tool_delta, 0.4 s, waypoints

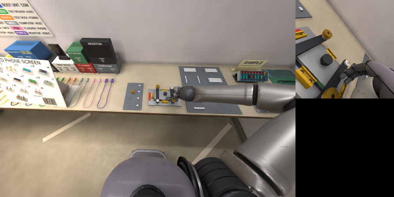R 171 533 347, 0 100 0, 5 0 100, 41, tips 3 13 104, 20 67 105, 5 66 105, -9 34 55. Base. Head 2 58. Camera 599, 0 85 53, 100 0 0

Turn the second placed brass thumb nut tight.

R519514500500500500507t512494501i500500500m500500500r501500499
